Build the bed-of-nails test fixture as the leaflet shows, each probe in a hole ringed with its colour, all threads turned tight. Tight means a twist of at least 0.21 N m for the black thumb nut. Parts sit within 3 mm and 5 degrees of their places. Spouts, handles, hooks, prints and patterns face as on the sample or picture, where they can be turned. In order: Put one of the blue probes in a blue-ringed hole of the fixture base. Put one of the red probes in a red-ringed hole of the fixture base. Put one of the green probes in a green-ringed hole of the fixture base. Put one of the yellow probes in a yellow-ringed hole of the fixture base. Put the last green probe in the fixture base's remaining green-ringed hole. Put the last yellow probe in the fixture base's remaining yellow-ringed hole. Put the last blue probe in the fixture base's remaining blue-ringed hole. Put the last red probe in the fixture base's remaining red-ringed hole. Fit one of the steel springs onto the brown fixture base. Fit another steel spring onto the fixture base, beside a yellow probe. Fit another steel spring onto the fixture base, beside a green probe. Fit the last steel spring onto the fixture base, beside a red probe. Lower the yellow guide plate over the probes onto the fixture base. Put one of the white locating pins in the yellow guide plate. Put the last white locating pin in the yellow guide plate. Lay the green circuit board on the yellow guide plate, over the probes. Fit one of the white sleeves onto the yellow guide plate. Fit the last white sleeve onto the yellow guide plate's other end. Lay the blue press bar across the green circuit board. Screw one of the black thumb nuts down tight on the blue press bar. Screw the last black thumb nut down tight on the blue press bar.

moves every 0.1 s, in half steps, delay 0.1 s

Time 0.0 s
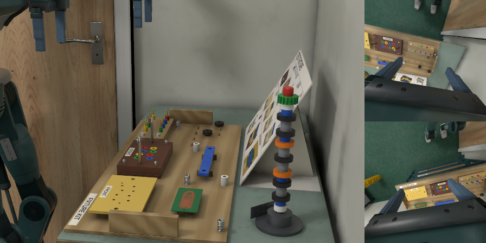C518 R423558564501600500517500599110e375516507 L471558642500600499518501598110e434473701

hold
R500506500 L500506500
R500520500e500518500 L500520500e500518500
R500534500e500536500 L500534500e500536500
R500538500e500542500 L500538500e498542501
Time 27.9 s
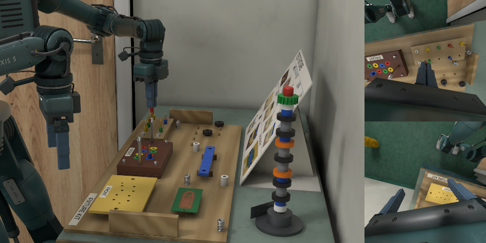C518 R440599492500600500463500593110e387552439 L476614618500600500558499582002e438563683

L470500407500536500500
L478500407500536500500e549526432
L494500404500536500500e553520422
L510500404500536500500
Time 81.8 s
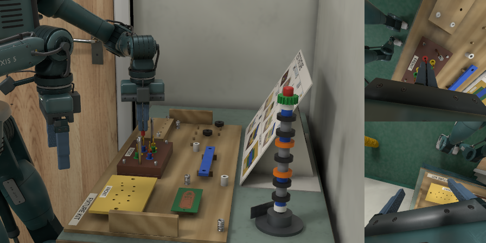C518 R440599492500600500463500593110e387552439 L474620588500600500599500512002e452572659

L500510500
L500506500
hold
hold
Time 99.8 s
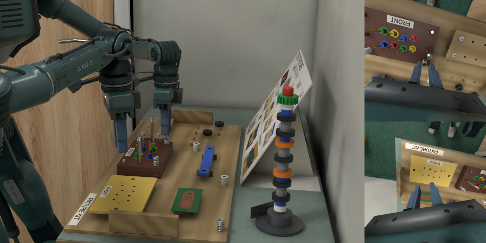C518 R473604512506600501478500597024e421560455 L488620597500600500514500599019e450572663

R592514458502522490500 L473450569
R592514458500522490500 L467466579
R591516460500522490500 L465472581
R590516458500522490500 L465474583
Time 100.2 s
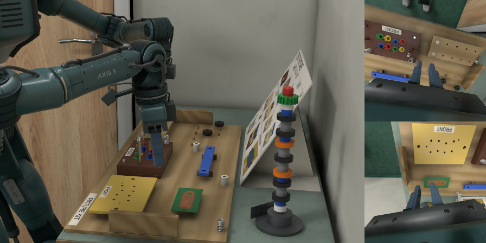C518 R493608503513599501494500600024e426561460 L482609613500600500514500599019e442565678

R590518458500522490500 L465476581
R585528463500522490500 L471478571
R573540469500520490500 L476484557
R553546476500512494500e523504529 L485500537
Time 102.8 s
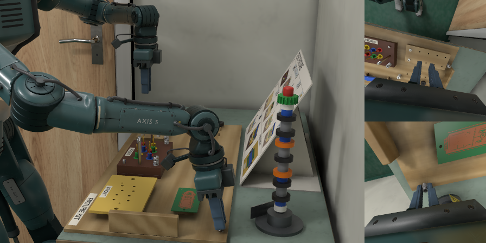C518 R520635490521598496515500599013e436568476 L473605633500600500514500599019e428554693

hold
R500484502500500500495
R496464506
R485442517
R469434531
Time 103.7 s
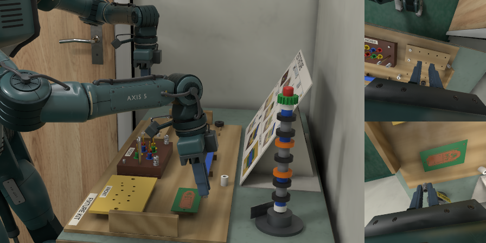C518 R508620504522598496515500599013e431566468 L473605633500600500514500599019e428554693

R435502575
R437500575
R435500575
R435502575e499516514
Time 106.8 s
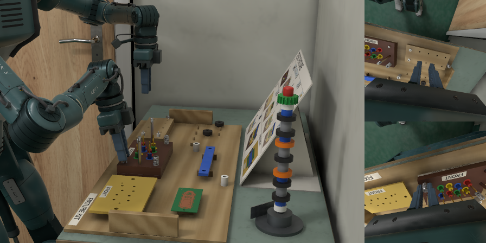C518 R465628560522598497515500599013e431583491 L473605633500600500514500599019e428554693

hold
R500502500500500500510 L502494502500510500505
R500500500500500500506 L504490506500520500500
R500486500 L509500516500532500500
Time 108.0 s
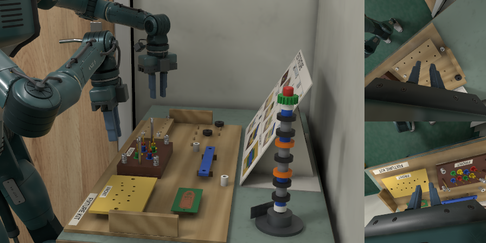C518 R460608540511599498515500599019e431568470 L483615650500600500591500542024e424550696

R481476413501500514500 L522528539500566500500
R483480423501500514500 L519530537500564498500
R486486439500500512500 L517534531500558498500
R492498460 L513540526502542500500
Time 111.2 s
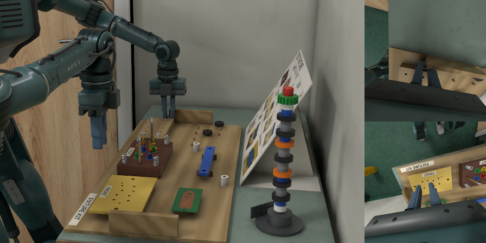C518 R456604520501600499515500599019e419562455 L489635662501600500599499486013e425556694

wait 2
L494504500
L494500500500500502511
L496498500
hold
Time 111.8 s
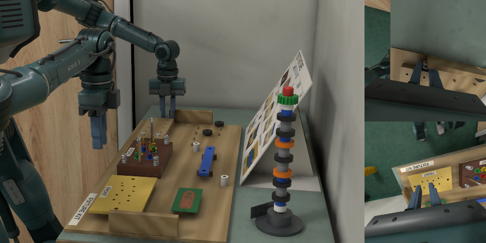C518 R456604520501600499515500599019e419562455 L488635662500600501599500486024e425556694

hold
L500498500
L500486500
L500474500
L500464500
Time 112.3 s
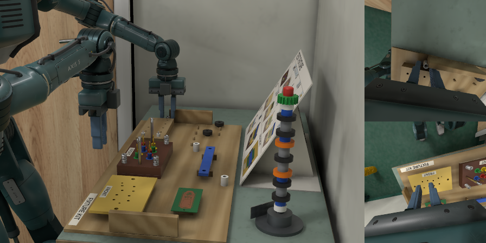C518 R456604520501600499515500599019e419562455 L488633662500600500599500486024e425554694

L500462500
L500480496
L500502492
L500516494
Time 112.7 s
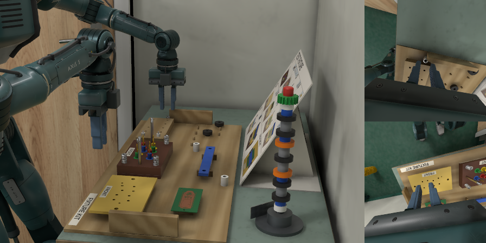C518 R456604520501600499515500599019e419562455 L488627661500600501599500486024e424553695

L500518498
L498512500
hold
hold
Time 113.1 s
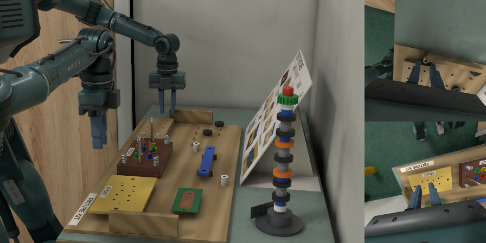C518 R456604520501600499515500599019e419562455 L488630661500600500599500486024e425554695

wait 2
L502504502
L504510504498500500500
L502514504e504498498
L502514504
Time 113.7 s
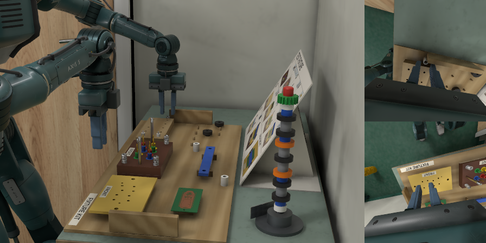C518 R456604520501600499515500599019e419562455 L489631661500600500599500486024e425554694

L502514502
L500518500
L500516500
L500514500
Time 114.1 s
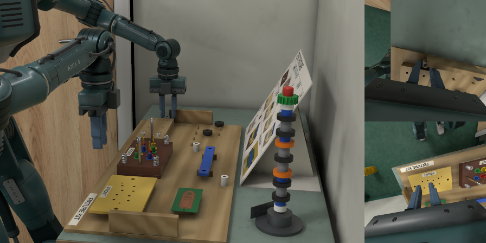C518 R456604520501600499515500599019e419562455 L489635662500600500599500486023e425555694

hold
L498510500500500502486
hold
L496510500
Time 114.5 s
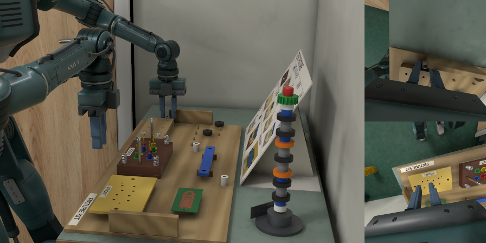C518 R456604520501600499515500599019e419562455 L490635662501600500599499486015e426555693

hold
hold
L494510500500500502496
hold
hold
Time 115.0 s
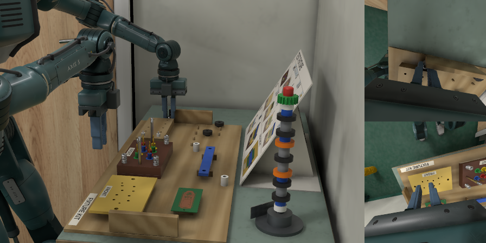C518 R456604520501600499515500599019e419562456 L490635662501600500599499486013e426555694

L494504500
L494500500498500502511
hold
L498500500
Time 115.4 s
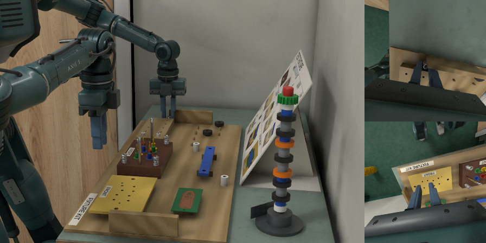C518 R456604520501600499515500599019e419562455 L489635662501600499599499486024e425555694

hold
L500498500
L500488500
L500474500
L500464500
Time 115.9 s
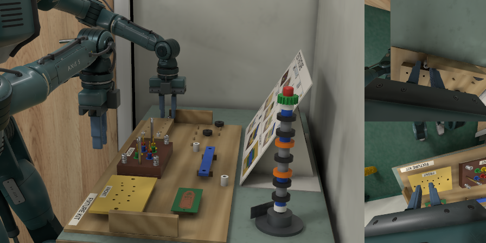C518 R456604520501600499515500599019e419562455 L489632662501600499599499486024e425554694

L500462500
L500480496
L500502492
L500514494
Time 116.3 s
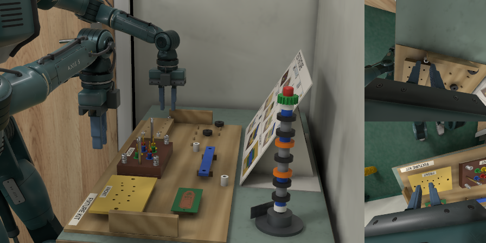C518 R456604520501600499515500599019e419562455 L489628661501600499599499486024e424552695

L500518498
L500512500
hold
hold
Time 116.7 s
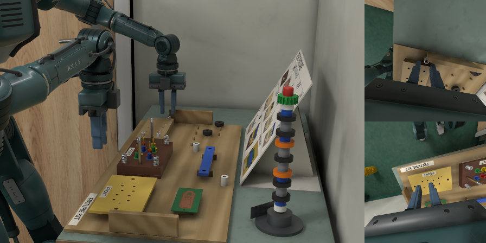C518 R456604520501600499515500599019e419562455 L489630661501600499599499486024e425553695

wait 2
L502504502502500502500
L504508506
L504512506
L502514504
L500516500
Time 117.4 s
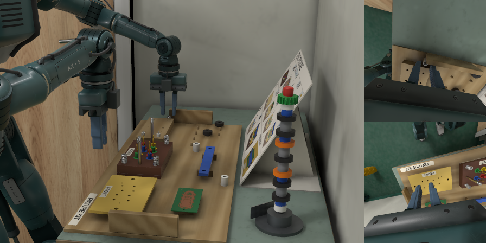C518 R456604520501600499515500599019e419562455 L489632662500600500599500486024e426554694

L500518500500502500500
L500516500
L500514500
L500510500500500500486
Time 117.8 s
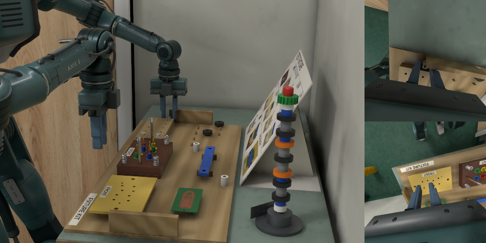C518 R456604520501600499515500599019e419562455 L489635662500600500599500485023e426556693

hold
hold
hold
hold
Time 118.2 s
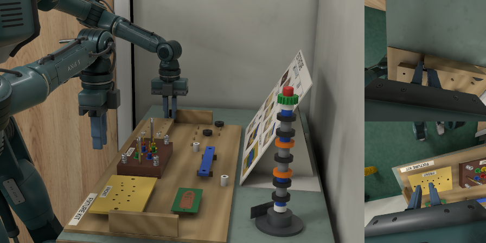C518 R456604520501600499515500599019e419562455 L490635661501600500599499485013e426556693

L492510500500500502496
hold
hold
L492506500
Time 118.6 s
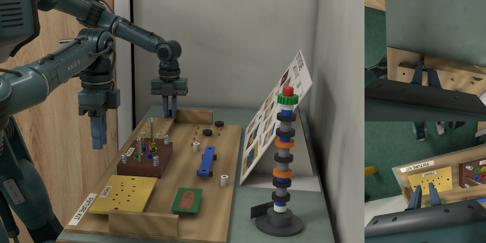C518 R456604520501600499515500599019e419562456 L490635661501600500599499485013e426556693

L492500500500498504511
hold
hold
hold
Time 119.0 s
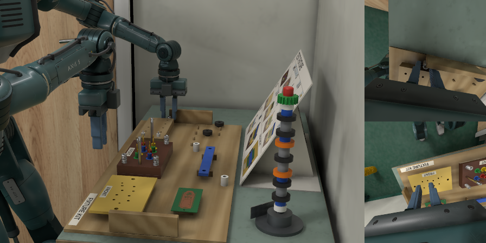C518 R456604520501600499515500599019e419562455 L489635661500600500599500486024e426556693

L500498502
L500486500
L500474500
L500464500
L500462498
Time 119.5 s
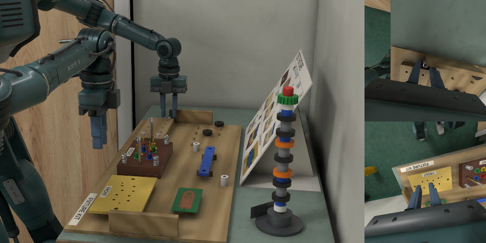C518 R456604520501600499515500599019e419562455 L489631662500600501599500486024e425554694

L500480496
L500502492
L500516494
L500518498
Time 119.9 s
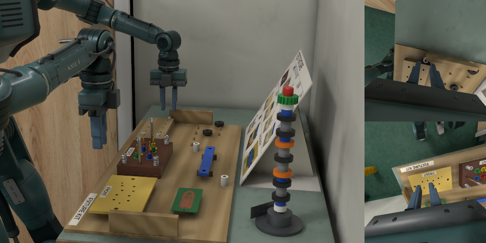C518 R456604520501600499515500599019e419562455 L489628660500600500599500486024e426553694

L500512500
hold
hold
hold
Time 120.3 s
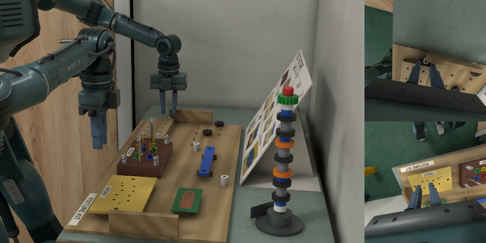C518 R456604520501600499515500599019e419562455 L489630660500600500599500486024e426554694

hold
L502502504
L502506506498502500500
L502512504
L502514504
L500516502
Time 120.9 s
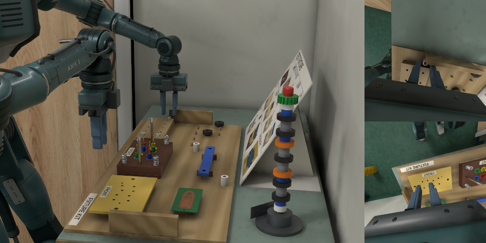C518 R456604520501600499515500599019e419562455 L490632661500600500599500485024e426555694

L500516500
L500516500
L500514500
hold
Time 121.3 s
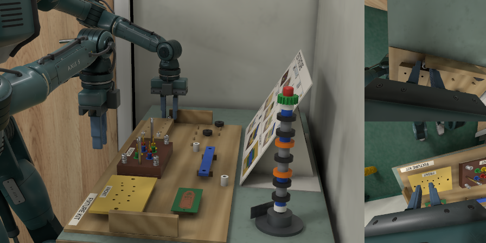C518 R456604520501600499515500599019e419562455 L490635661500600500599500485023e426556693

hold
L498510500500500500486
hold
hold
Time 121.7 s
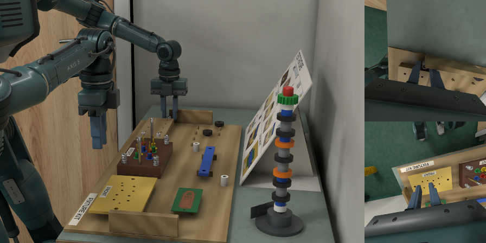C518 R456604520501600499515500599019e419562455 L490635661502600500599498485018e426556693

hold
hold
hold
L494508502500500504496
hold
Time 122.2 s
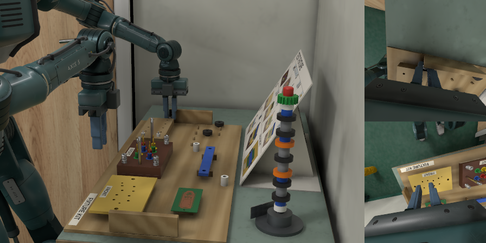C518 R456604520501600499515500599019e419562455 L490635661501600500599499485013e426556693

hold
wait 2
L494504502
L494500502500500502511
hold
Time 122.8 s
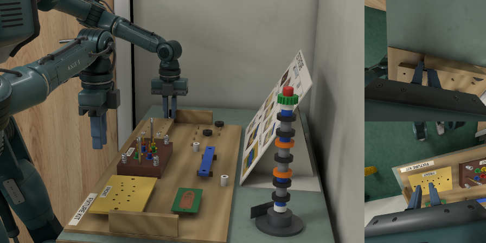C518 R456604520501600499515500599019e419562455 L490635662500600500599500485019e426556693

hold
L500498500
hold
L500486500
L500474500
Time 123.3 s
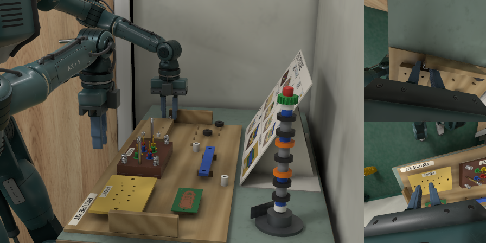C518 R456604520501600499515500599019e419562455 L490634662500600500599500485024e426555693

L500464500
L500462498
L500480496
L500502492
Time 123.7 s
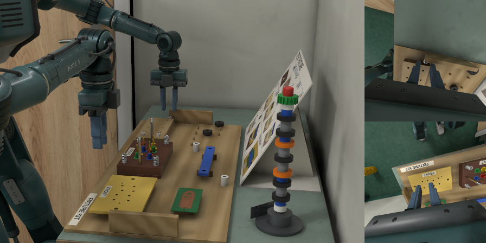C518 R456604520501600499515500599019e419562455 L490627661500600500599500485024e425553695

L500516494
L500518498
L500512500
hold
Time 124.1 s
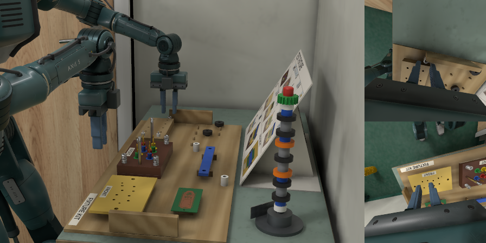C518 R456604520501600499515500599019e419562455 L490630661500600500599500485024e426554694

hold
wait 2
L500504502500498500500
L502508504
L502512504
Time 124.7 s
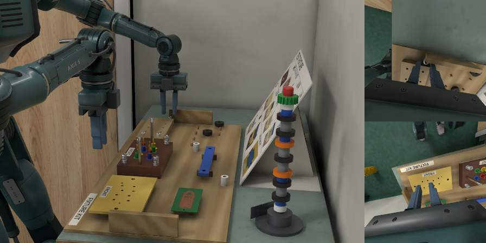C518 R456604520501600499515500599019e419562455 L490631661500600500599500486024e426554694

L502516504
L500516502
L500516500
L500514500
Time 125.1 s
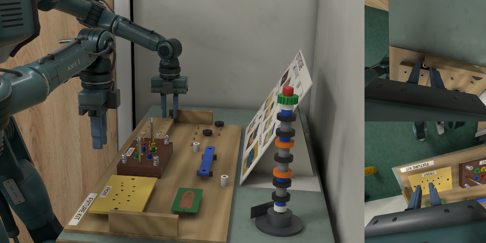C518 R456604520501600499515500599019e419562455 L490634661500600500599500486024e426556693

L500512500
L500508500
hold
hold
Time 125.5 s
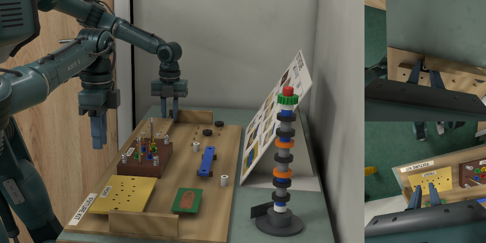C518 R456604520501600499515500599019e419562455 L490636661500600500599500486024e426557693

L500500500498500500486
hold
hold
hold
hold
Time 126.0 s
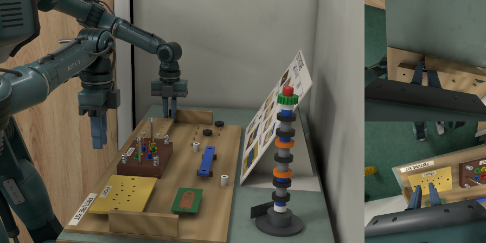C518 R456604520501600499515500599019e419562455 L490636661500600499599500486013e426557693

hold
L500484500500500500496
L500464500
L498442492
L493432478
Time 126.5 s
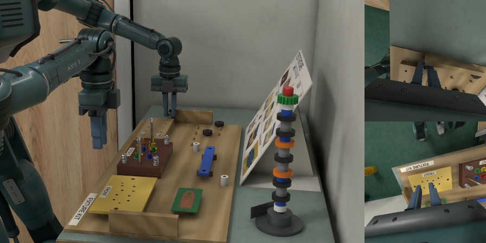C518 R456604520501600499515500599019e419562455 L490629661500600499599500486013e425554694

L484450451
L475476423
L470494409e521516485
L468498405
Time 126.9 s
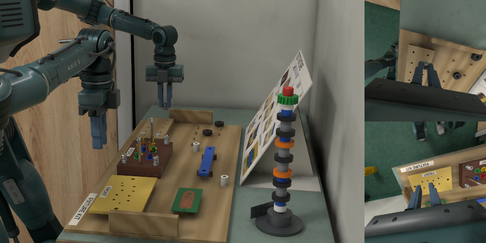C518 R456604520501600499515500599019e419562455 L484622643500600499599500486013e428554693

L468500405500500500500
L468500403
L470500405
L468502407
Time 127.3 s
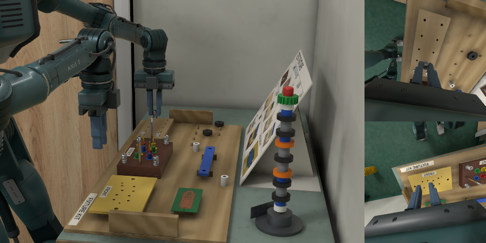C518 R456604520501600499515500599019e419562456 L478622625500600500599500486013e434562686

L468502405
L470500407
L473500415
L475502429
